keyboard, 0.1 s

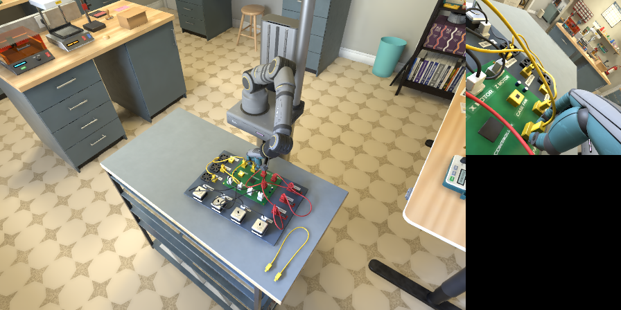R 42 860 732, 0 100 0, -73 0 68, 4, tips 12 28 104, 13 52 105, 6 37 53. Base. Camera 1758, -4 73 68, 100 5 0

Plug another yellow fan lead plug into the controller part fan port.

> z14 thumb 0 -3 1 index 0 4 1 middle 0 -1 1
